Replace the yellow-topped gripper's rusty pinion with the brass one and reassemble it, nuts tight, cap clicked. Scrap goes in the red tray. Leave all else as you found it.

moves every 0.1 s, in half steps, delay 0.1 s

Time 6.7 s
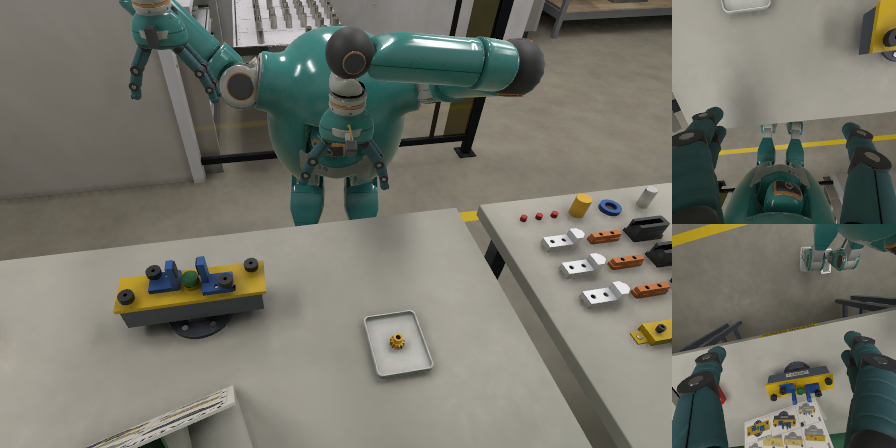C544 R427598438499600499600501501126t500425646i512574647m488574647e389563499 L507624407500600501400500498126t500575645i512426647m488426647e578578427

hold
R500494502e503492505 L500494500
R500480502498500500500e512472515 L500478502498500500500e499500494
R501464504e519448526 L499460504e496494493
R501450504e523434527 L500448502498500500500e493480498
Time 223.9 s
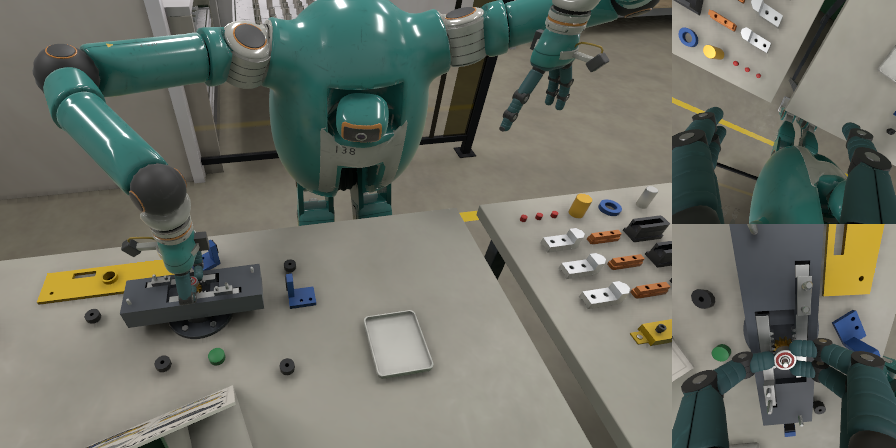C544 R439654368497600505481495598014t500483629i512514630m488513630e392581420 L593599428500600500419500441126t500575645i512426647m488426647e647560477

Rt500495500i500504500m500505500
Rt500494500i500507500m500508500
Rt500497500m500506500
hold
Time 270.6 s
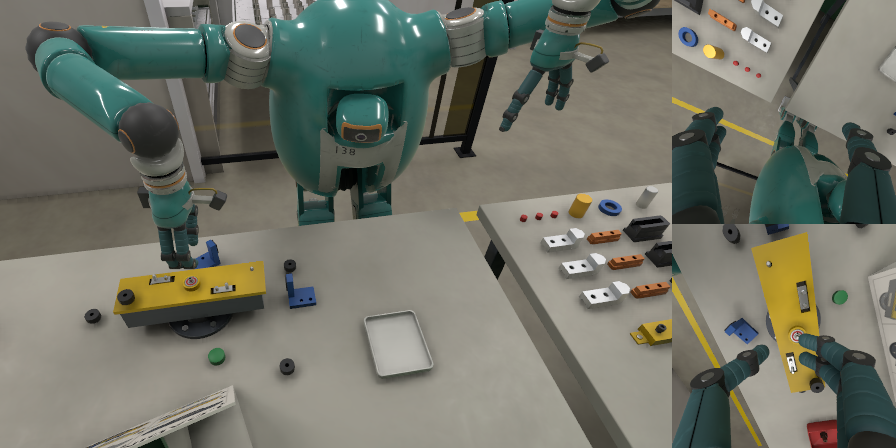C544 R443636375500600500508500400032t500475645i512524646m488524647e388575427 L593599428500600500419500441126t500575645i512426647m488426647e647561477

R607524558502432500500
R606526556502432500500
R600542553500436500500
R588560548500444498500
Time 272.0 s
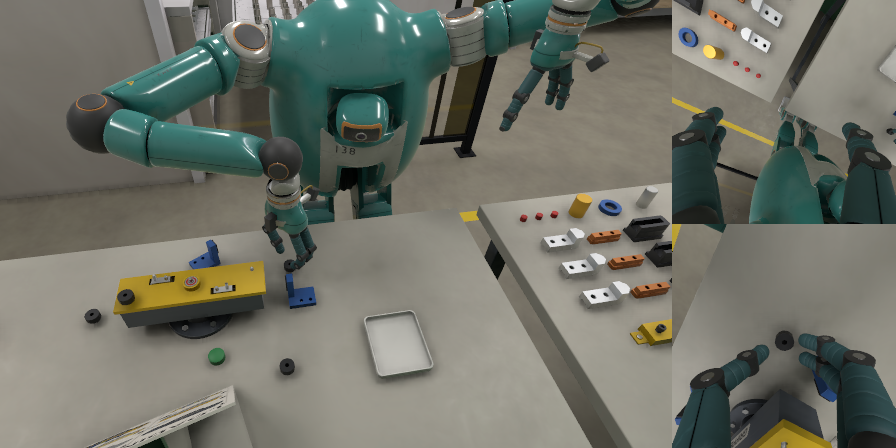C544 R480662395500600500578500437032t500475645i512524646m488524647e406594404 L593599428500600500419500441126t500575645i512426647m488426647e646560477

R496530498
R496536500
R498530500t500503500i500496500m500496500
R500518500t500508500i500493500m500493500
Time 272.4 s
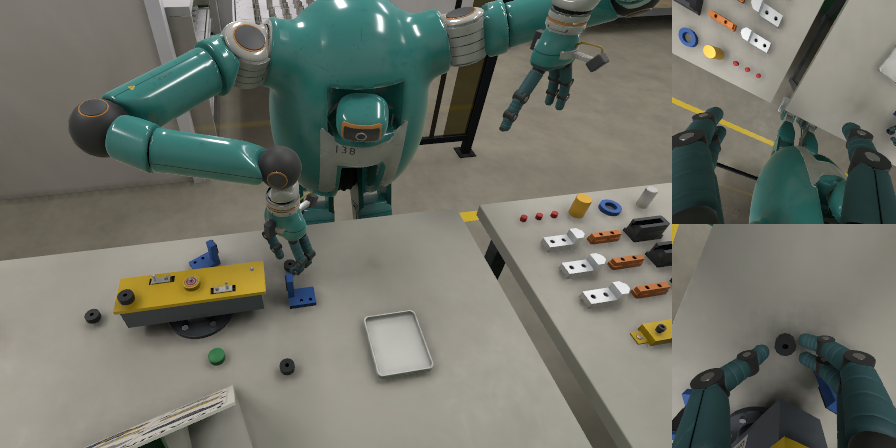C544 R479667394500600500578500437032t500475645i512524646m488524647e406596404 L593599428500600500419500441126t500575645i512426647m488426647e646560477

Rt500507499i500495499m500494499
Rt500501500i500498500m500497500
Rm500495500
Ri500501500
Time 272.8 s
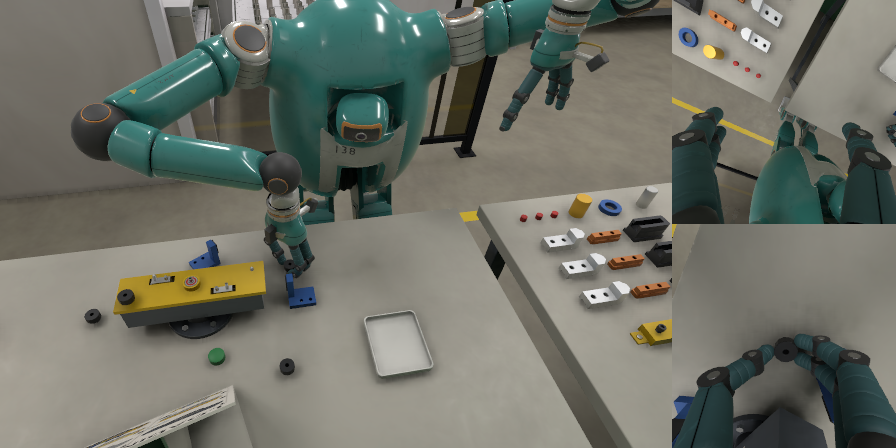C544 R479669394500600500578500437021t500481645i512519646m488518646e406598404 L593599428500600500419500441126t500575645i512426647m488426647e646560477

Rt500505499i500496499m500497499
Rt500516494i500488496m500490496
Rt500518493i500487495m500489495
R500492500t500512495i500489496m500491496
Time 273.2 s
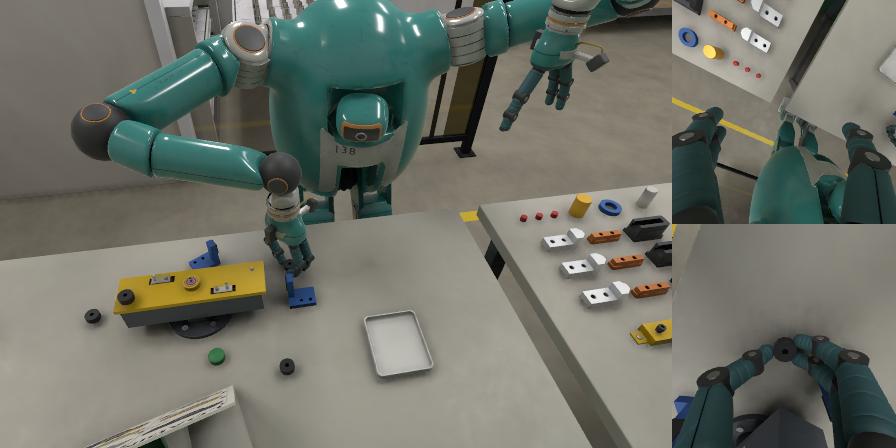C544 R479669394500600500578500437018t500482645i512518646m488515646e406598404 L593599428500600500419500441126t500575645i512426647m488426647e646560477

R500482500t500514494i500487495m500489495
R500474500t500517493i500485494m500487495
R500474500m500488495
R500484500i500484494m500487495
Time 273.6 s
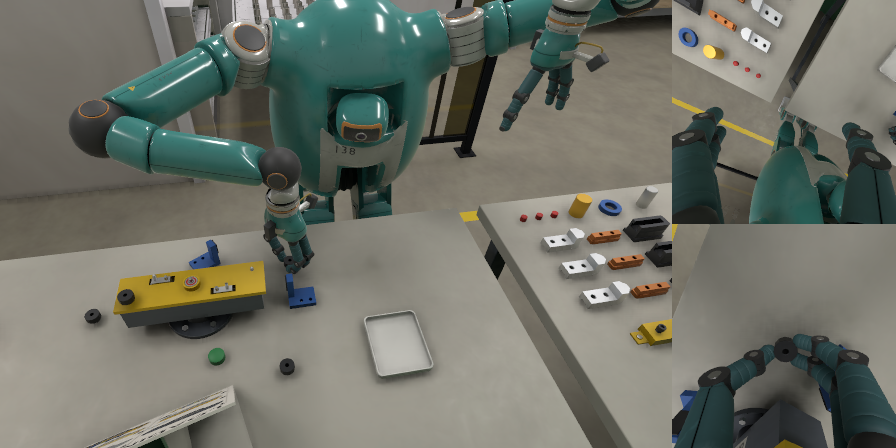C544 R479666394500600500578500437016t500483644i512518646m488514645e406596404 L593599428500600500419500441126t500575645i512426647m488426647e646560477

R500494500
hold
hold
R496474494500502500500
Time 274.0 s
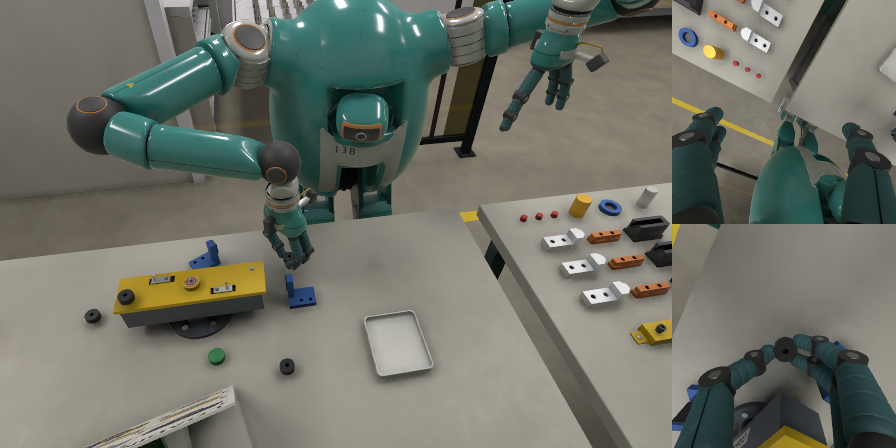C544 R479664394500600500578500437016t500483644i512517646m488514645e406595404 L593599428500600500419500441126t500575645i512426647m488426647e646560477

R489446487500504500500
R472422470500508498500
R454410453500514496500
R450414446498516496500
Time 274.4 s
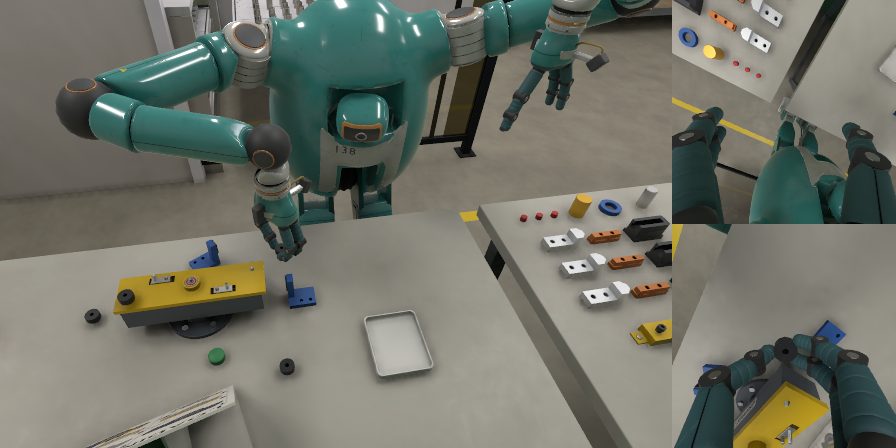C544 R475651390501600500575499433015t500483644i512517646m488513645e403589407 L593599428500600500419500441126t500575645i512426647m488426647e646560477

R454434449498514496500
R463470459500512498500t500519491i500483493
R470506468500508498500e487492515
R482532479500504498500i500483494
